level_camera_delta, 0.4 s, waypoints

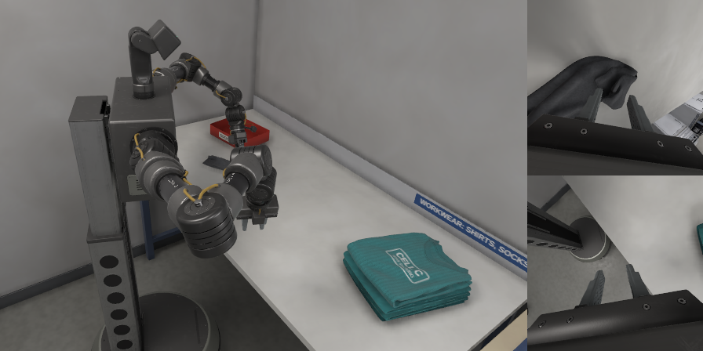R 13 775 956, -6 94 34, 98 0 18, 39. L -46 976 1672, 17 86 -49, 29 -52 -81, 45. Base. Camera 1046, 3 53 84, 100 -6 0

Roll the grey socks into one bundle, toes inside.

R500500500 L504486489531500511509 B500500500
